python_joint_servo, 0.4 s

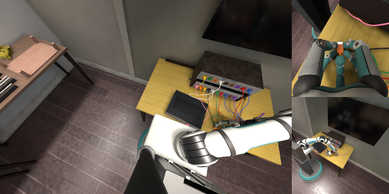R joints 54 65 84 7 73 -31, 322 -315 780, -30 62 -73, 79 -27 -55, 26, tips 0 -25 147, 24 -8 147, 10 14 147, 12 -17 93, -17 -6 147. Torso joints 714. Base. Camera -2 206 1638, 39 16 -91, 37 -93 0
arm.servo_j([0.949, 1.139, 1.468, 0.124, 1.280, -0.543])
arm.gripper.move(0.026)
arm.move_thumb(0.000, -0.025, 0.147)
arm.move_index(0.024, -0.008, 0.147)
arm.move_middle(0.010, 0.014, 0.147)
arm.move_ring(0.012, -0.017, 0.093)
arm.move_little(-0.017, -0.006, 0.147)
torso.move(0.714)
base.move(0.000, 0.000, 0.000)

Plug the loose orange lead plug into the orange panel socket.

arm.gripper.move(0.012)
arm.move_thumb(0.000, -0.026, 0.147)
arm.move_index(0.025, -0.008, 0.147)
arm.move_middle(0.003, 0.006, 0.144)
arm.move_ring(0.012, -0.017, 0.094)
arm.move_little(-0.006, -0.001, 0.143)
